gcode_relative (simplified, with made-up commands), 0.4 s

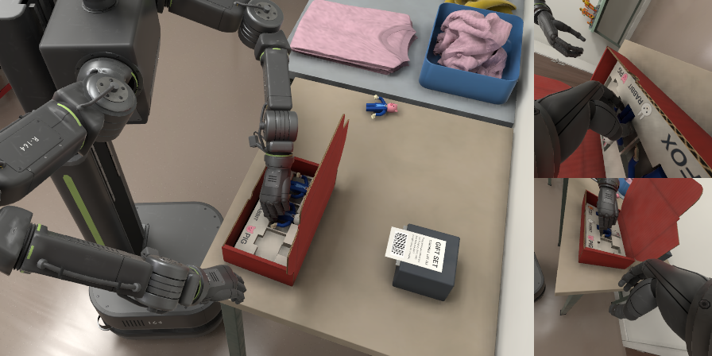R 261 -458 889, -6 3 -100, 87 48 -4, 34, tips 13 16 104, 18 62 105, 3 62 105, -11 63 102, -23 64 91. L 387 -220 808, 25 -11 -96, 42 91 0, 11, tips 13 -24 103, 13 -58 104, 5 -37 61, -9 -34 54, -18 -33 49. Base. Camera 344 -871 1760, 2 62 -79, 100 -3 0

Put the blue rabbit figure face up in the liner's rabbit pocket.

T1 G91 G1 X0.0 Y0.0 Z0.0 A0.0 B0.0 C0.0 S33.7
T2 G91 G1 X-12.3 Y6.1 Z29.0 A0.0 B0.0 C0.0 S27.9
T2 M100 (thumb) -1.2 26.1 5.7
T2 M100 (index) -2.6 -19.5 5.1
T2 M100 (middle) 0.0 -0.1 2.4
T2 M100 (ring) 0.0 -0.1 3.0
T2 M100 (little) 0.1 0.3 2.4
